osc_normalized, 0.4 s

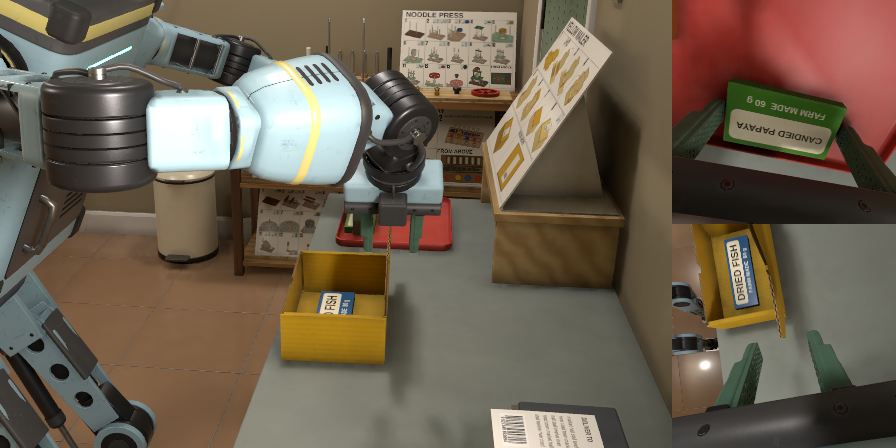R 569 -181 216, -2 47 -88, 100 5 0, 45. L 483 414 19, -1 0 -100, 2 -100 0, 110. Base. Camera 608 -1147 610, -10 93 -36, 99 11 1

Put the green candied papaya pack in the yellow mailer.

[0.000, 0.000, 0.000, 0.000, 0.000, 0.000, 0.18, 0.000, 0.000, 0.003, -0.014, 0.000, 0.000, -0.95, 0.000, 0.000, 0.000]
